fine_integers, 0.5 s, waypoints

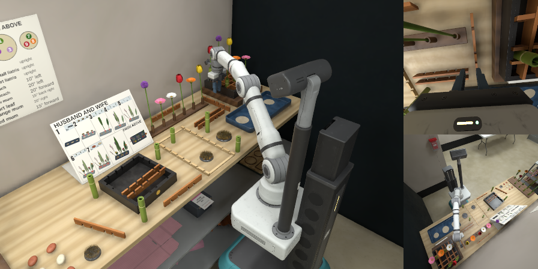R 677 -319 125, 1 1 -100, -3 -100 -1, 25. Base. Camera -424 988 1034, 56 -59 -58, -74 -67 -2
67710,-31922,12470,-31356,528,-181,2471,0,0,0

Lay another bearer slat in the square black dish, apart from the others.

67972,-33868,7995,-31427,418,-219,2471,-6,2,-2
